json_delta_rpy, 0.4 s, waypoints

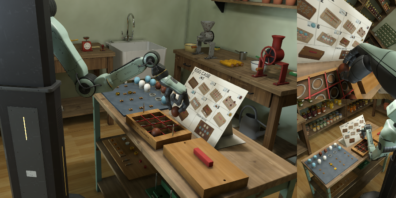R 45 -637 135, 0 0 -100, -19 -98 0, 30, tips 20 32 148, 31 81 150, 8 81 150, -14 51 67. Base. Camera -1223 -587 674, 93 6 -37, 8 -100 4

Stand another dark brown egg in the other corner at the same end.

{"arm": {"position": {"x": -37.8, "y": -10.4, "z": -28.8}, "rotation": {"roll": -0.3, "pitch": 0.2, "yaw": 0.0}, "grip": 0.13, "thumb": {"thumb_x": 1.6, "thumb_y": 14.1, "thumb_z": -3.2}, "index": {"index_x": -1.2, "index_y": -8.1, "index_z": -2.0}, "middle": {"middle_x": -0.2, "middle_y": -6.3, "middle_z": -2.5}, "ring": {"ring_x": 0.0, "ring_y": -0.8, "ring_z": 0.6}}, "base": {"forward": 0.2, "left": 0.0, "turn_left": 0.0}}
